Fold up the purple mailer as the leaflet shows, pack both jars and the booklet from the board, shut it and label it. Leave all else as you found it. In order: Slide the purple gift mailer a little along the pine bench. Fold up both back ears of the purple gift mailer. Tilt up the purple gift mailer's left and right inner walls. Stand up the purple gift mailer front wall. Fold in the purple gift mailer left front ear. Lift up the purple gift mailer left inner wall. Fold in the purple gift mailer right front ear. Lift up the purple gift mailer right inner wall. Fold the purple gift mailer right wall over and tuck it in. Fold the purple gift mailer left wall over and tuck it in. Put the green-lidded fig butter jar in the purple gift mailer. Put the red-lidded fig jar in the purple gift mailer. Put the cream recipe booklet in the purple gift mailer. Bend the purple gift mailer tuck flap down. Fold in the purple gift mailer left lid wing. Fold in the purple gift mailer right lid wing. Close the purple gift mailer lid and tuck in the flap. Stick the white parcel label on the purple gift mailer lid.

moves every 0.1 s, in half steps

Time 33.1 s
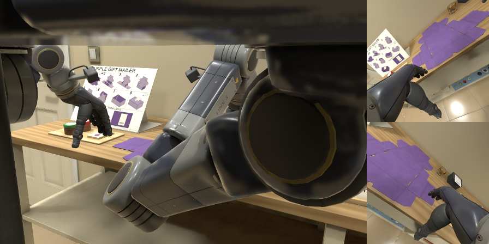C513 R534551413500600500542500591096t515488623i521606624m504606625r487607622l472604602e486552350 L444551424500600500458500409096t515512623i521394624m504394625r487393622l472396602e377550378

R502498498 L502498498
R502494498 L502494498
R502484498e500484500 L502482498e500484500
R501468496e500468498 L501468496e502470498
R501456496e500458500 L501456496e500458500
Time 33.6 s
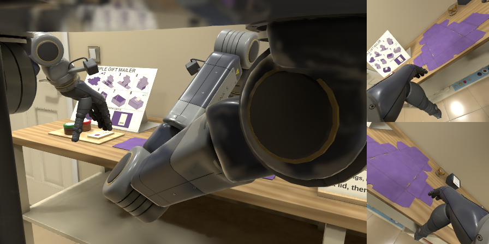C513 R534547414500600500542500591096t515488623i521606624m504606625r487607622l472604602e486548350 L444548424500600500458500409096t515512623i521394624m504394625r487393622l472396602e377546379

R501448496e501452506 L501446496e497450507
R502448498e501452506 L500448498e499450506
R500456498e500458502 L500456500e500458500
R500460498e500460500 L502458498e500460500
R500460498e500462498 L501460496e502462498
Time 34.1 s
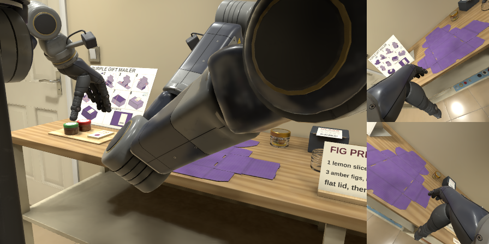C513 R534534413500600500542500591096t515488623i521606624m504606625r487607622l472604602e486535351 L444535424500600500458500409096t515512623i521394624m504394625r487393622l472396602e376533380

R502458498e500460500 L501458496e502462498
R501458496e500458500 L502458498e500460500
R501462496e500462498 L502460498e500462498
R502472498e501468494 L502470498e502470489
R502486498
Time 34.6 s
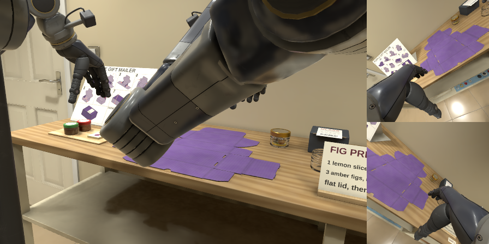C513 R534524414500600500542500591096t515488623i521606624m504606625r487607622l472604602e486525350 L444524424500600500458500409096t515512623i521394624m504394625r487393622l472396602e377523379

L501496496
hold
hold
hold
hold
B503505499
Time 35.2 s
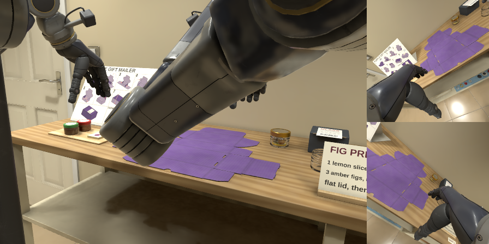C513 R534524413500600500542500591096t515488623i521606624m504606625r487607622l472604602e486524350 L444524424500600500458500409096t515512623i521394624m504394625r487393622l472396602e377523378

B509514498
B517526496
B524536495
B529544494
B532549493
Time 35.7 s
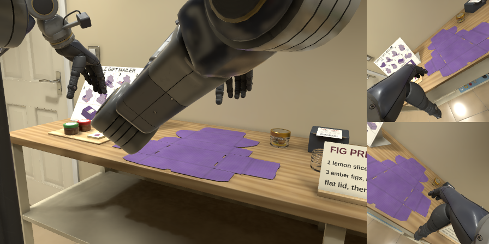C513 R527524428500600500543500590096t515488623i521606624m504606625r487607622l472604602e477524365 L436524439500600500457500410096t515512623i521394624m504394625r487393622l472396602e368523396

B533551492
B532549492
B529544493
B524536495
L505496493 B517527496
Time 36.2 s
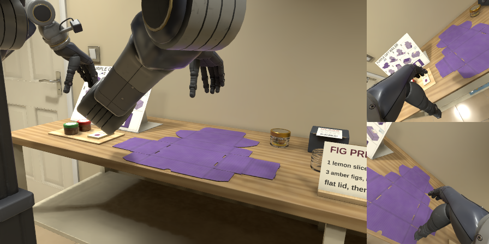C513 R513524453500600499546500589096t515488623i521606624m504606625r487607622l472604602e463524391 L423524467500600499454500411096t515512623i521394624m504394625r487393622l472396602e355522424

B510516497
hold
hold
hold
hold
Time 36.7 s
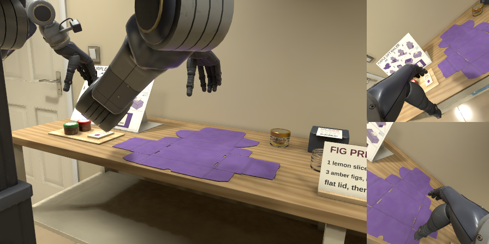C513 R512523455500600500546500589096t515488623i521606624m504606625r487607622l472604602e460524395 L422524470500600500454500411096t515512623i521394624m504394625r487393622l472396602e353522429

hold
hold
hold
hold
hold
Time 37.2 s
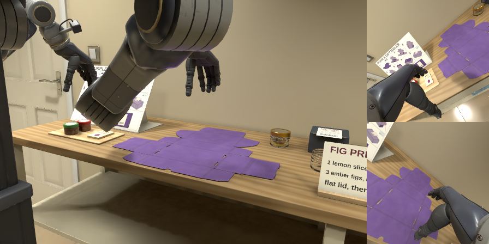C513 R512524456500600500546500589096t515488623i521606624m504606625r487607622l472604602e460524395 L422524471500600500454500411096t515512623i521394624m504394625r487393622l472396602e353523429

hold
hold
Li499500500m500510500r500504501
Li497500500m500534493r500524499l501512505
Li495500500m501554471r501557481l504543504
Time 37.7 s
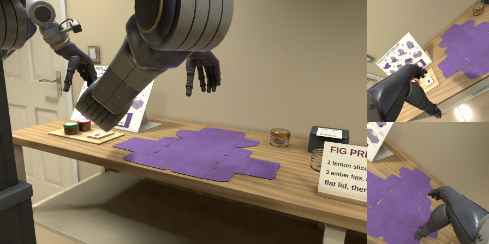C513 R512524456500600500546500589096t515488623i521606624m504606625r487607622l472604602e460524395 L422524471500600500454500411095t515512623i520394624m504410624r488403623l472399604e353523429

Lm502547457r502558455l507562480
Li497500500m502524463r503535451l505547455
Lr501509469l502519458
Lm500502493l500501480
Lm500500495r500500495l501499493
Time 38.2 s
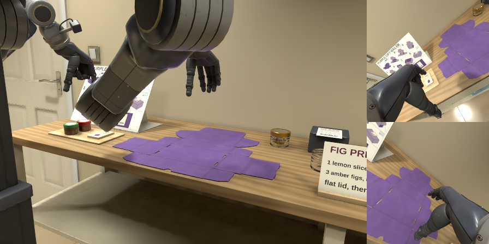C513 R512524456500600500546500589096t515488623i521606624m504606625r487607622l472604602e460524395 L422524471500600500454500411072t515512623i515395624m506457578r490460570l478462563e353523429

Lr500500498l500499497
Ri499500500m500490500r500497501 Lm500500498r500500498l501500498
Ri497500500m500466493r500476499l501488505 Ll500500499
Ri495500500m501446471r501442481l504457504
Ri495500500m502453457r502442455l507438480 Lr500499499
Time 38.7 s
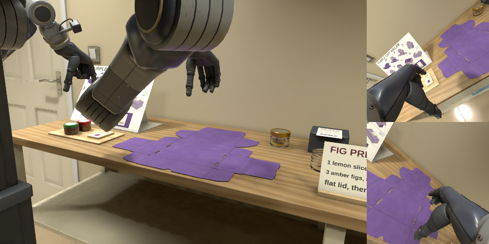C513 R512524456500600500546500589084t515488623i518605624m505568615r487574619l473585609e460524395 L422524471500600500454500411072t515512623i515395624m506456574r490460567l478461560e353523429

Rm501476463r502466452l505453456
Rr501491470l502481458
Rm501498493r501499490l501499480
Rm501500495
Rr500500498l501500498
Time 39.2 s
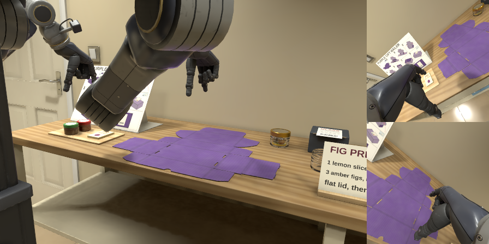C513 R512524456500600500546500589072t515488623i515605624m506543576r490540570l479538563e460524395 L422524471500600500454500411072t515512623i515395624m506457574r490460566l478461560e353523429

Rm500500498r500500498
R500498498r500500498l500500498
R500494502502498500500r500500498
R500486510505492497500r500500498l500500499
R500476518509488496500e515502511
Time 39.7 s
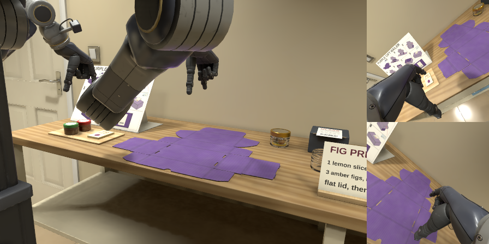C513 R512522458502600502543497590072t515488623i515605624m506544574r490539567l479538560e461524396 L422524471500600500454500411072t515512623i515395624m506457574r490460566l478461560e353523429

R500468525513482493500r500501499e524506515
R499460531516478490500l500501499e528504516
R495452538518474488500e531502519
R493444541521468483500e538502522
R490438544522464480500e545502524
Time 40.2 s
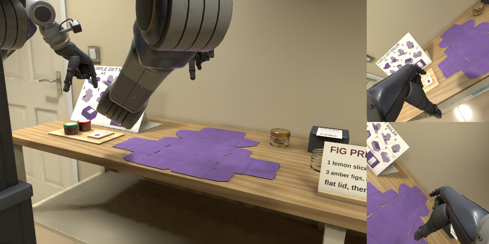C513 R511509470512597520517478596072t515488623i515605624m506544574r490540566l479539559e469525401 L422524471500600500454500411072t515512623i515395624m506457574r490460566l478461560e353523429

R485436542524460478500e551502525
R480436539523456474500e557504524
R476438538521454468500e565504522
R471442535521452466500e570502519
R466452529518450465500e574504516
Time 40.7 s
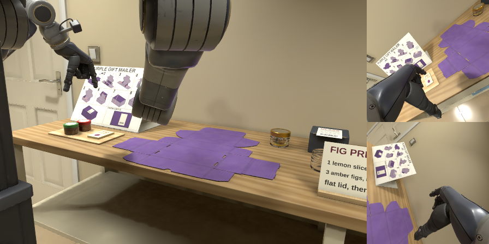C513 R505492482524586546468463587072t515488623i515605624m506544574r490540566l479539559e485525407 L422524471500600500454500411072t515512623i515395624m506457574r490460566l478461560e353523429

R463466525516450463500e578504510
R464480521514450464500e586504507
R467498518509450467500e591502501
R475518514502454473500e595500494
R486536509497460480500e597498485
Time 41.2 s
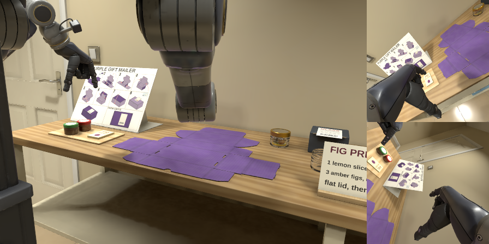C513 R496490489524574563424475559072t515488623i515605624m506544574r490540566l479539559e509525409 L422524471500600500454500411072t515512623i515395624m506457574r490460566l478461560e353523429

R501552506491468488500e597498477
R515568503485476495500e598496471
R528580498480484503500e594496464
R539588493477490507500e588494457
R548590487474494512500e581492452
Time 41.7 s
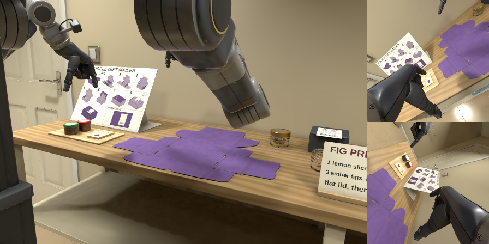C513 R502512489515584552414485549072t515488623i515605624m506544574r490540566l479539559e535524400 L422524471500600500454500411072t515512623i515395624m506457574r490460566l478461560e353523428

R555590479473500515500e574492450
R559590472473504517500e566492450
R561584469474508519500e559492447
R562578465474510520500e551492447
R559572464476512520500e543492449
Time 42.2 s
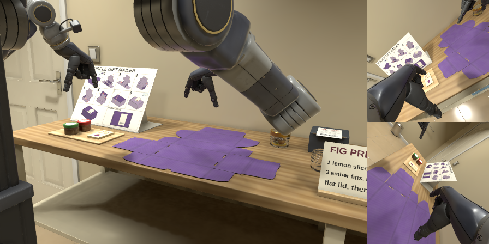C513 R518536480502596529420484558072t515488623i515605624m506544574r490540566l479539559e553522385 L422524471500600500454500411072t515512623i515395624m506457574r490460566l478461560e353523428

R555564464480514519500e536492453
R550556466483514516500e529494458
R544546467485512514500e522496464
R536538471487512513500e518494471
R529530477490510511500e515494476
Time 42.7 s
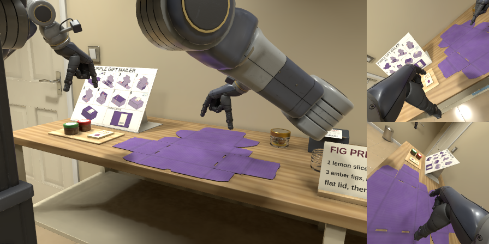C513 R530550471490598515431482570072t515488623i515605624m506544574r490540566l479539559e560520373 L422524471500600500454500411072t515512623i515395624m506457574r490460566l478461560e353523428

R521520483493508506500e509496486
R512510489497504503500e504498493
R505504495
hold
R498498499500500500500
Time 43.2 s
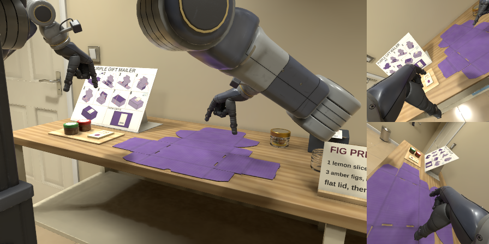C513 R532553470488598513433483572072t515488623i515605624m506544574r490540566l479539559e562520371 L422524471500600500454500411072t515512623i515395624m506457574r490460566l478461560e353523428

hold
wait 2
L500502498500498498500
L498506499
L498512499497496497500e497506488
L498516500494494493500e496508482
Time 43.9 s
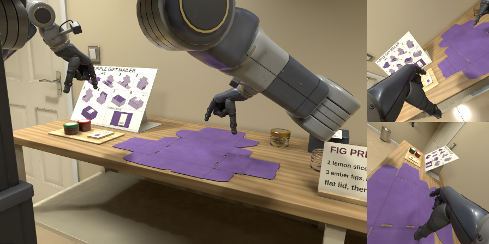C513 R532553470488598513433483572072t515488623i515605624m506544574r490540566l479539559e562520371 L422525471501600499455500411072t515512623i515395624m506457574r490460566l478461560e352524427

L496522501494490491500e496514476
L496526501495488489500e497518468
L498530500495488487500e498522464
L498534500492486485500e501524459
L500538500492484483500e504526454
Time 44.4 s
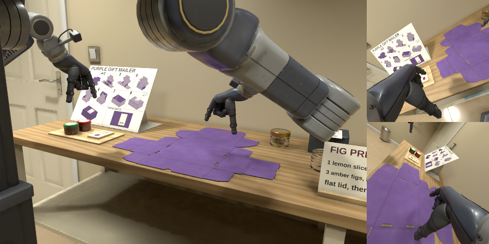C513 R532553470488598513433483572072t515488623i515605624m506544574r490540566l479539559e562520371 L421534471514599493465498406072t515512623i515395624m506457574r490460566l478461560e352529417

L502540500492484481500e507528449
L504542499491482478500e512532446
L510544498492480475500e515534443
L514544497492480475500e521534442
L519544493492482473500e529534442
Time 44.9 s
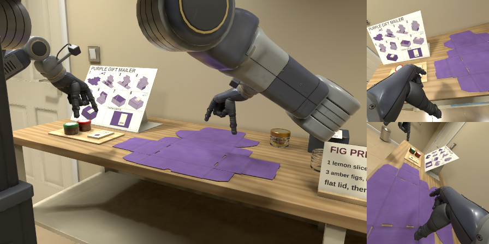C513 R532553470488598513433483572072t515488623i515605624m506544574r490540566l479539559e562520371 L424544471534594489480496402072t515512623i515395624m506457574r490460566l478461560e355538402

L527546492492484473500e536536442
L534546488490488474500
L545544481488492474500
L556544477488498474500e558534458
L569542469488504474500e566536464
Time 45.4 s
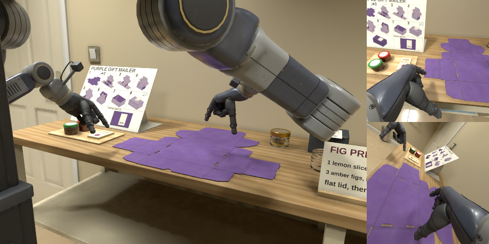C513 R532553470488598513433483572072t515488623i515605624m506544574r490540566l479539559e562520371 L437558468559579484489488401072t515512623i515395624m506457574r490460566l478461560e368548387

L584538464488512474500e570534475
L596528461490520476500e573532485
L605514459493524477500e577528494
L612500459496528476500e581526504
L615486465502532475500e581524514
